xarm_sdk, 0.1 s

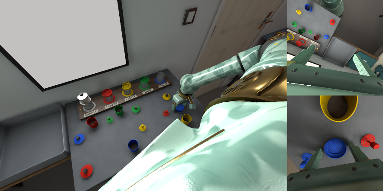R 243 -469 17, 1 0 -100, 26 97 0, 76. L 384 148 470, 0 0 -100, 0 100 0, 110. Base. Head -41 52. Camera 92 -50 630, 46 -41 -79, -66 -75 0
right.set_servo_cartesian([242.7, -469.0, 17.2, 179.8, 0.7, 165.0])
right.set_gripper_position(586)
left.set_servo_cartesian([384.5, 148.1, 470.3, 180.0, -0.2, -179.9])
left.set_gripper_position(850)
base.move(0.0, 0.0, 0.0)
head.move(-41.3, 52.1)

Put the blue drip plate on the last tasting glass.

right.set_servo_cartesian([242.9, -469.0, 16.7, 179.8, 0.8, 165.1])
right.set_gripper_position(408)
left.set_servo_cartesian([384.7, 148.2, 470.2, 180.0, -0.2, -179.9])
base.move(-0.1, 0.0, 0.0)
head.move(-41.2, 52.1)
